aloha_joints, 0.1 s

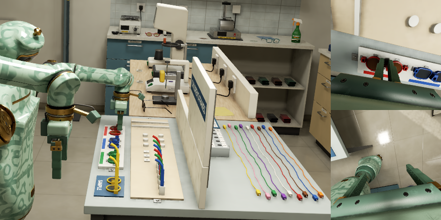R joints 33 139 -12 131 164 -91 45, 285 -380 227, 0 0 -100, 0 -100 0, 110. L joints 81 85 -75 90 123 -107 39, 420 552 26, -2 0 -100, 0 -100 0, 12. Torso joints 289. Base. Camera 439 -1661 751, 7 96 -28, 100 -6 6
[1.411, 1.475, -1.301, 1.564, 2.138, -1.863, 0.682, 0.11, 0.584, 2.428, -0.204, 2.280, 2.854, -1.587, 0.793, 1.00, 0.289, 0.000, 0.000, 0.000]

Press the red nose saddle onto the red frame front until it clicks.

[1.415, 1.484, -1.296, 1.576, 2.148, -1.874, 0.691, 0.00, 0.589, 2.430, -0.205, 2.279, 2.858, -1.590, 0.792, 1.00, 0.288, 0.000, 0.000, 0.000]
